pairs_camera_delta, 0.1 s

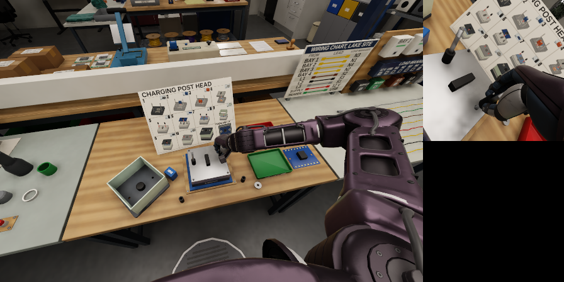R 39 47 632, 0 61 79, -53 -67 51, 10, tips 14 28 104, 20 51 105, 5 50 105, -9 36 47, -18 35 43. Base. Head -13 52. Camera 642, 0 -62 -78

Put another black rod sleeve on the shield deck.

position x=+0 y=+14 z=+15 rotation rx=+0.1 ry=+0.0 rz=+0.0 grip=-10 thumb thumb_x=+0 thumb_y=+10 thumb_z=-3 index index_x=-1 index_y=-4 index_z=-1 middle middle_x=+0 middle_y=-6 middle_z=-3 ring ring_x=+0 ring_y=+0 ring_z=+0 little little_x=+1 little_y=-1 little_z=+1 | base forward=+0 left=+0 turn_left=+0.0
